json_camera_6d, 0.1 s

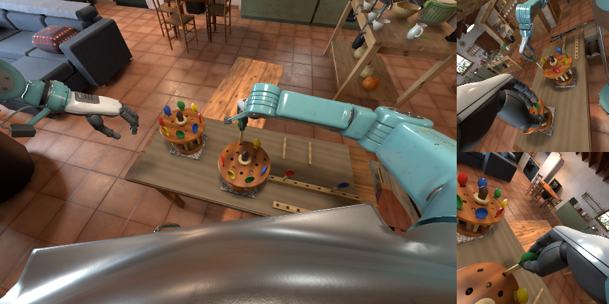R 53 -105 591, 0 51 86, -13 -85 50, 6, tips 15 37 124, 21 57 125, 4 59 124. L -296 -57 454, 0 52 85, -86 43 -26, 28, tips 15 -25 125, 22 -68 126, 4 -68 125. Base. Camera 783, 0 -52 -85
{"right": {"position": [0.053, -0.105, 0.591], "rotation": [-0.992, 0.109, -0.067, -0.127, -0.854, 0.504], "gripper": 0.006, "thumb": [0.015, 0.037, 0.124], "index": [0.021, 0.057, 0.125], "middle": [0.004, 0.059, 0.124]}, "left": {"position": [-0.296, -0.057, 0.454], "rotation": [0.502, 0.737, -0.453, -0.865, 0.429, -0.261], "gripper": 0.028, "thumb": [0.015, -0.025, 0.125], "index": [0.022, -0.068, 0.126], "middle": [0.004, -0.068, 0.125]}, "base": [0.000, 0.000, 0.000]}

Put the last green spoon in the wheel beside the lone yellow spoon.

{"right": {"position": [0.053, -0.102, 0.595], "rotation": [-0.992, 0.107, -0.063, -0.124, -0.854, 0.505], "gripper": 0.000, "thumb": [0.016, 0.051, 0.120], "index": [0.021, 0.048, 0.122], "middle": [0.004, 0.054, 0.122]}, "left": {"position": [-0.296, -0.057, 0.454], "rotation": [0.502, 0.737, -0.453, -0.865, 0.429, -0.261], "gripper": 0.028, "thumb": [0.015, -0.024, 0.125], "index": [0.021, -0.068, 0.126], "middle": [0.004, -0.068, 0.125]}, "base": [0.000, 0.000, 0.000]}
